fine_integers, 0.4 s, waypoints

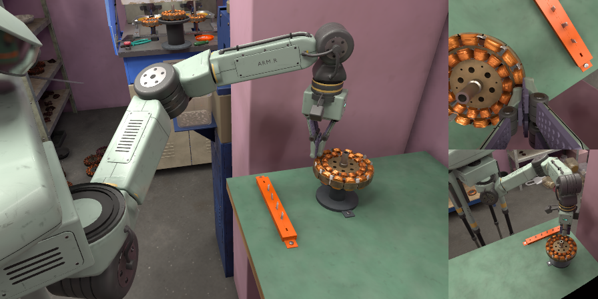R 754 48 124, 0 0 -100, -52 85 0, 0. Camera 226 -415 557, 43 73 -54, 85 -52 -3
75404,4804,12391,-8468,30239,-60,0

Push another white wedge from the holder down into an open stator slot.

75403,4804,12491,-8471,30253,-35,1200
